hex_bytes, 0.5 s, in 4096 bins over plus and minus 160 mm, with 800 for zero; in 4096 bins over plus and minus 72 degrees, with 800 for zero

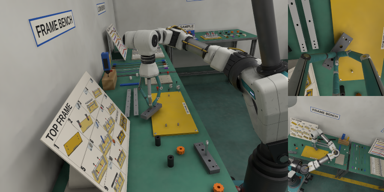R 1 451 782, 0 100 0, 84 0 -55, 3, tips 0 -7 199, 8 5 199, -8 4 199. Base. Camera 510, -3 46 89, 100 7 0

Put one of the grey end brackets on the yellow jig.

A8B76C7FD80280D999FFF800800800800800800800800800800800800
